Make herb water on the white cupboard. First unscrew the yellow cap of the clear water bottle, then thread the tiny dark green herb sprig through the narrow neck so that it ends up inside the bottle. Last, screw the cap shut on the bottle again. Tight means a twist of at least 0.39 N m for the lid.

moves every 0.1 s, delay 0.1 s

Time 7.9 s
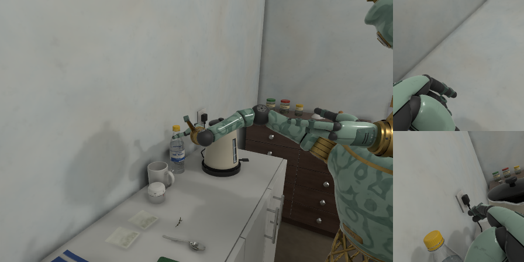C520 R486588482424533556558496581081t512469589i518610589m503611591e555563454 L552537365438489577578498563061t513511603i513411604m505463562e610541294

R502519499e498520498 L502519500e498520500
R502519499e498521498 L502519500e498520501
R502518499e498521498 L502519499e498521500
R502514500e499519498 L502515499e500520500
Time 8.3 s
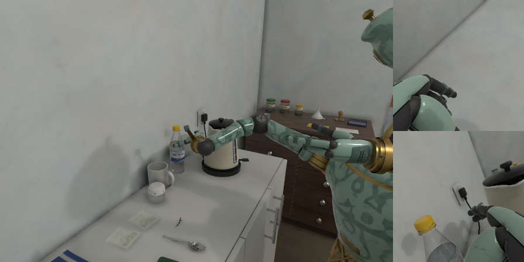C520 R486596482424533556558496581081t512469589i518610589m503611591e555571454 L552546365438489577578498563061t513511603i513411604m505463562e610549294

R501507499e499513498 L502509499e500514500
R502502499
hold
L501500499
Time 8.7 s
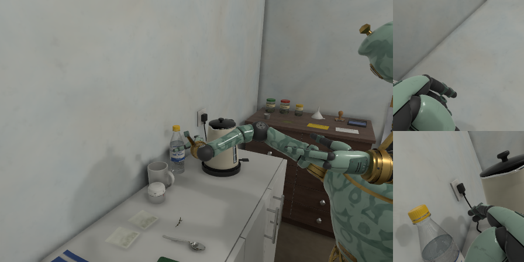C520 R486600482424533556558496581081t512469589i518610589m503611591e556577454 L552550365438489577578498563061t513511603i513411604m505463562e610555294

hold
hold
R500505505502498503500t500505504i500495504m500495504
R498511513504497506500t500508507i500491508m500491508
